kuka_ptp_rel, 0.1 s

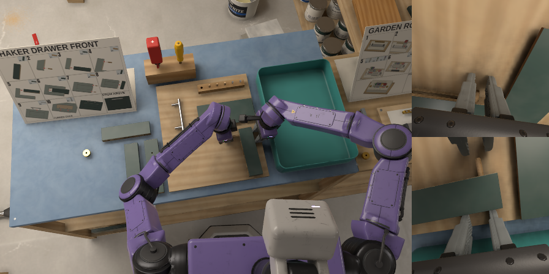R joints 99 27 60 92 85 68 -57, 506 -76 888, -2 14 -99, 99 13 0, 30. L joints 46 21 126 93 16 115 113, 504 36 888, 3 -20 -98, 99 13 0, 19. Torso joints 795. Base. Camera 86 125 2066, 33 -1 -94, -4 -100 0

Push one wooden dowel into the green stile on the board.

L: PTP_REL {A1 -0.12, A2 0.15, A3 0.05, A4 0.14, A5 0.03, A6 -0.06, A7 -0.01}
